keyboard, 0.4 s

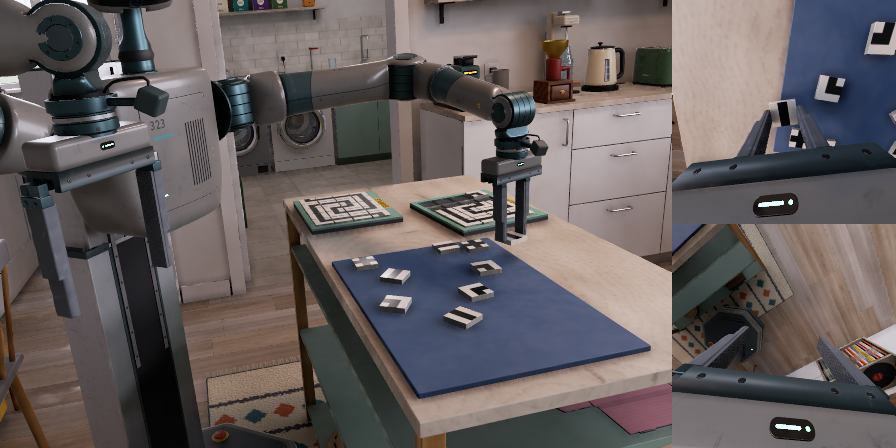R -262 251 624, 0 100 0, -45 0 -89, 128. L 343 445 1224, 1 100 -1, -86 0 -51, 47. Base. Camera 509, -2 31 95, 100 7 0

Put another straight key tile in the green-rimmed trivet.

L> a4 r1 w94 k1 q16 x10
